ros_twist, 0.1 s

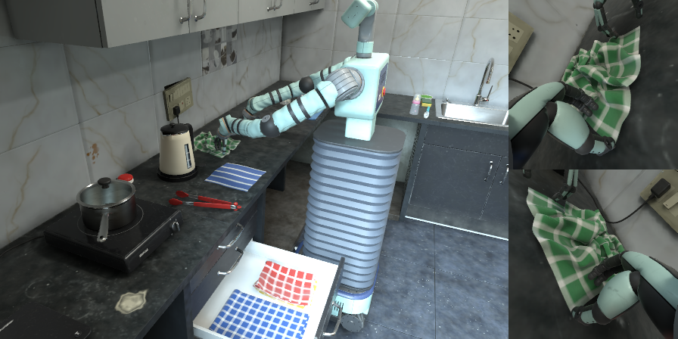R 624 -59 852, 3 2 -100, 81 58 4, 45, tips 13 11 104, 18 68 105, 3 68 105. L 606 151 851, 3 -3 -100, -81 58 -4, 45, tips 13 -11 104, 18 -68 105, 3 -68 105. Base. Camera -236 1621 1597, 37 -82 -45, -91 -42 2

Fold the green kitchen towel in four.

right_twist: {linear: {x: 0.006, y: 0.006, z: -0.018}, angular: {x: 0.00, y: 0.00, z: 0.00}}
right_gripper: {position: 0.045}
right_thumb: {thumb_x: 0.000, thumb_y: 0.000, thumb_z: 0.000}
right_index: {index_x: 0.000, index_y: 0.000, index_z: 0.000}
right_middle: {middle_x: 0.000, middle_y: 0.000, middle_z: 0.000}
left_twist: {linear: {x: 0.001, y: -0.002, z: -0.012}, angular: {x: 0.00, y: 0.00, z: 0.00}}
left_gripper: {position: 0.045}
left_thumb: {thumb_x: 0.000, thumb_y: 0.000, thumb_z: 0.000}
left_index: {index_x: 0.000, index_y: 0.000, index_z: 0.000}
left_middle: {middle_x: 0.000, middle_y: 0.000, middle_z: 0.000}
cmd_vel: {linear: {x: 0.000, y: 0.000}, angular: {z: 0.00}}
